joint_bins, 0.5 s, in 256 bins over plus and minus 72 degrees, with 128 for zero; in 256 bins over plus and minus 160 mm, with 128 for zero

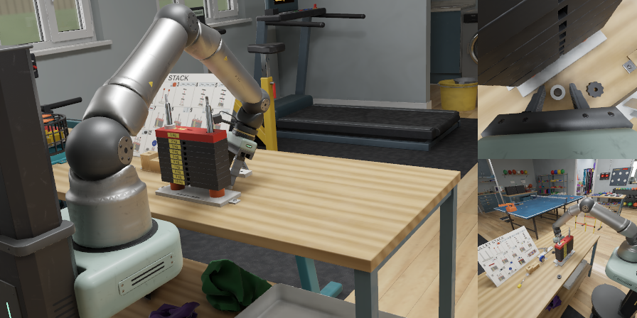R joints -17 56 -12 80 28 71 22, 554 154 811, -41 23 -88, 49 87 0, 48. Torso joints 499. Base. Camera -554 -801 1294, 74 61 -28, 61 -79 -9

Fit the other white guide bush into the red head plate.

128 128 128 128 128 128 128 0 128 128 128 128
